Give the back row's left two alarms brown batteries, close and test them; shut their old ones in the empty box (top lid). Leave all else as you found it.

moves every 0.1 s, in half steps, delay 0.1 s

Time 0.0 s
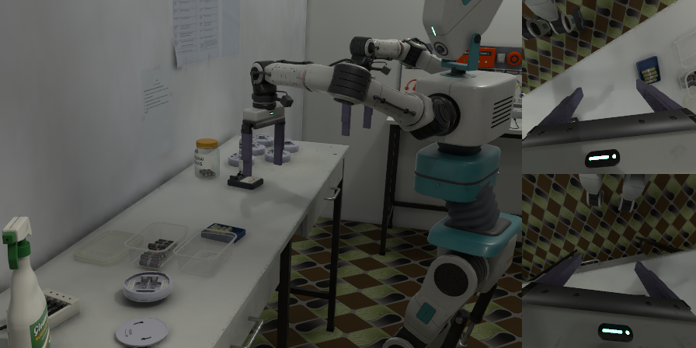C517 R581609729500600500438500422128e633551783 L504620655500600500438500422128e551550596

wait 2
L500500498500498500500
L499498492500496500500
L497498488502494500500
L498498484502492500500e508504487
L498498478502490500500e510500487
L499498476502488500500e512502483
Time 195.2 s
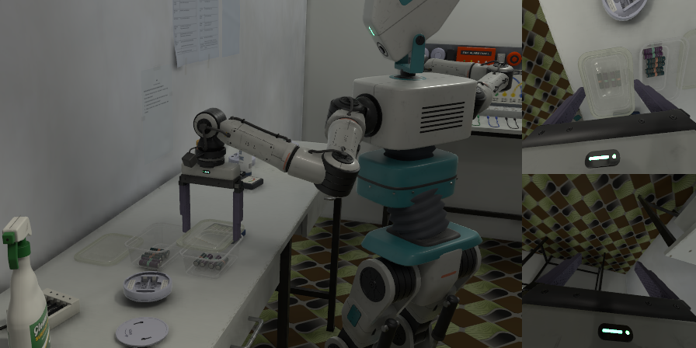C517 R654625846506589545401500514128e705569765 L473638583500600500406500535117e542593564

hold
L502512498500498500504e508492497
L504524498500496500500e515480494
L504526498e515480494
L500522500e511482495
L500520500e508488497
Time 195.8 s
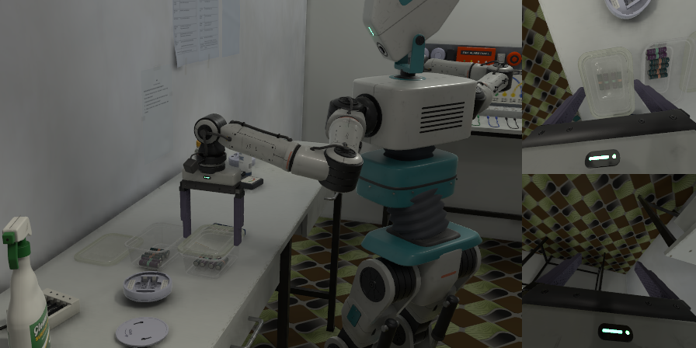C517 R654625846506589545401500514128e705569765 L474643583500600500406500533117e545589563

L500518500e504490498
L500518500
L500524500
L500528500
L500534500
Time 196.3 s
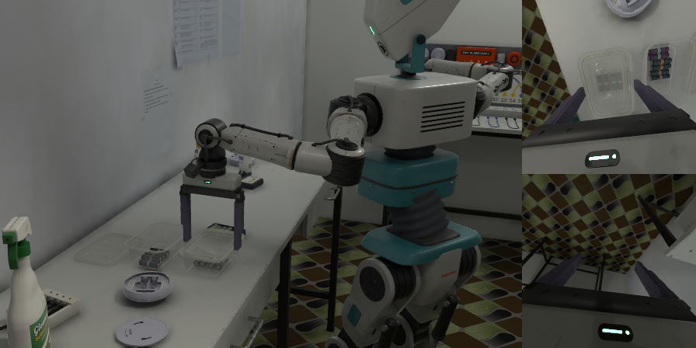C517 R654625847506589545401499514128e705569765 L474644583500600500406500533117e545587562

hold
hold
hold
L500528500
L500520500
L500512500
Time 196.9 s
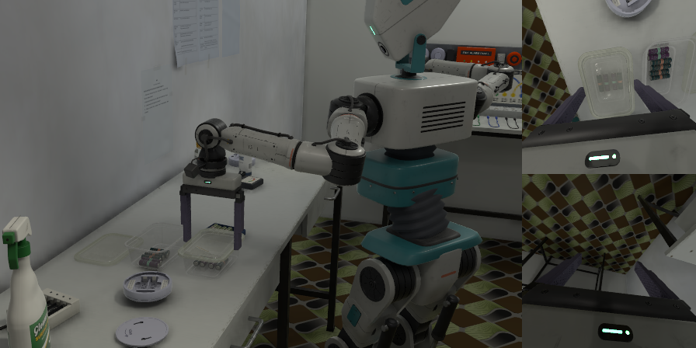C517 R654626847506589545401499514128e705569765 L474644583500600500406500533117e545587562

L500502500
L500496500
L500492500
L500490500
hold
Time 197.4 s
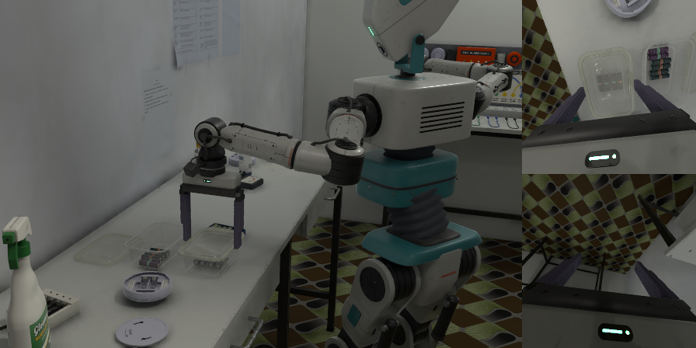C517 R654625846506589545401500514128e705569765 L474643583500600500406500533117e545587562

hold
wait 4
L500504500500500500490
L500508500500500500510
L500506500500500500507
hold
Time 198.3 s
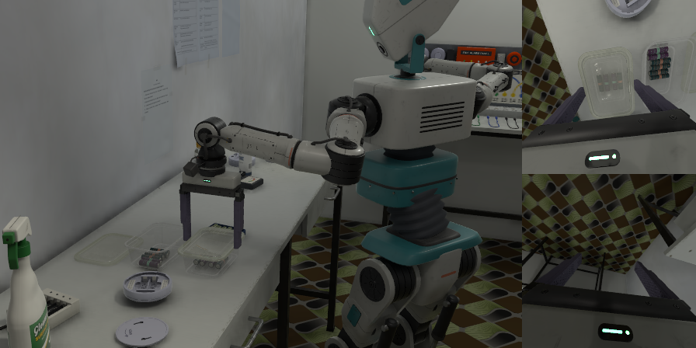C517 R654625846506589545401500514128e705569765 L473644583500600500406500533117e545587562

L500500500500502500500
hold
L500500500500500500500
L500498500
L502488500
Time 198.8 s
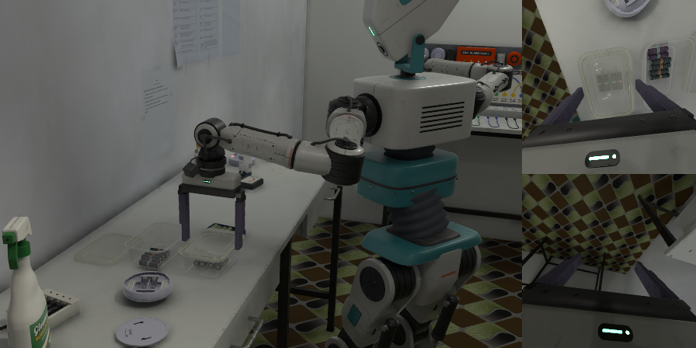C517 R654625846506589545401500514128e705569765 L473644583500600500406500534124e545587562

L502472500500500500504
L500448500e498468498
L500428500e494450497
L500418500e488458499
L500418502e490458503
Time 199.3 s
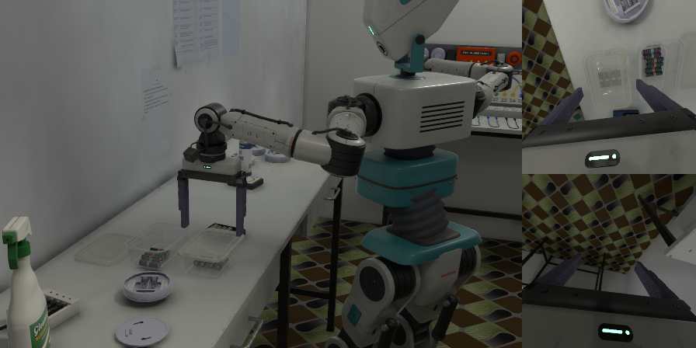C517 R654625846506589545401500514128e705569765 L474633583500600500406500533128e545580562

L500438500e500450502
L500464500e502464502
L500482500
hold
hold
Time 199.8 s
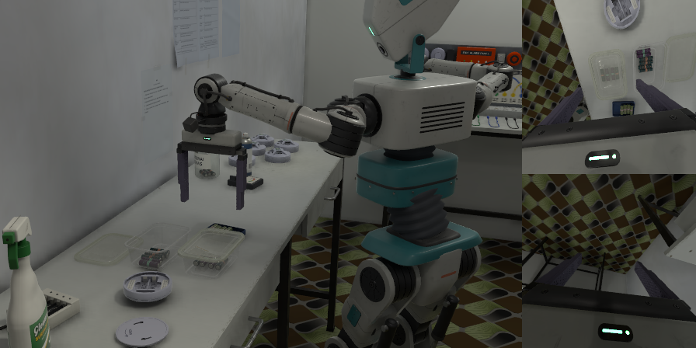C517 R654625846506589545401500514128e705569765 L474619583500600500406500534128e543571563

hold
hold
hold
hold
hold
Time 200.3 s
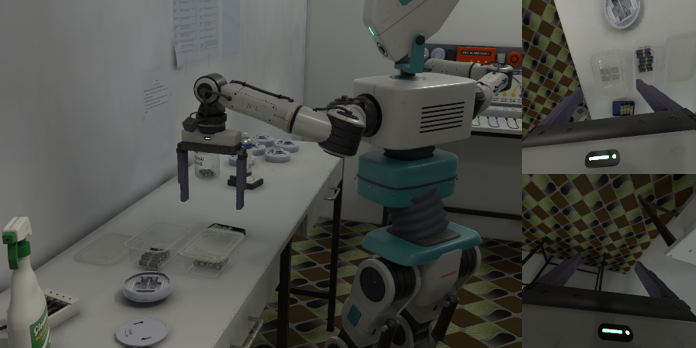C517 R654625846506589545401500514128e705569765 L474619583500600500406500534128e543571563

hold
hold
hold
hold
hold
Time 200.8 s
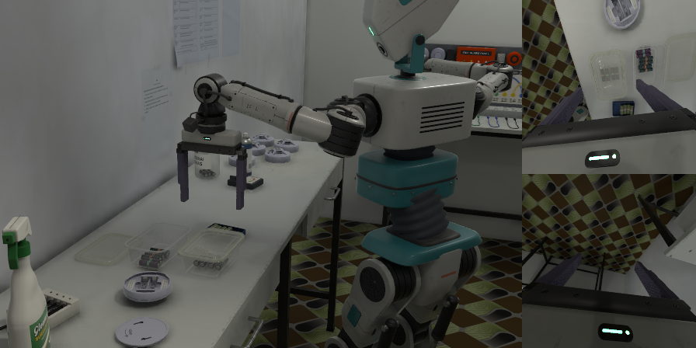C517 R654625846506589545401500514128e705569765 L474619583500600500406500534128e543571563

done
